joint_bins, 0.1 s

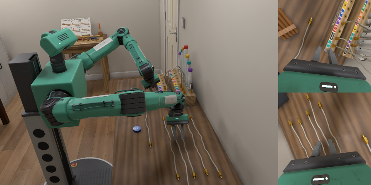R joints 107 23 -124 84 94 -85 -16, 663 -224 93, 1 -43 -90, -95 27 -14, 26. L joints 115 31 -119 111 83 -86 3, 581 202 157, 26 38 -89, 91 22 36, 26. Torso joints 527. Base. Camera 448 -1183 921, 2 87 -49, 100 -6 -6

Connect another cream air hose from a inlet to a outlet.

124 130 130 123 120 119 115 61 123 110 129 109 137 120 117 61 126 128 128 128
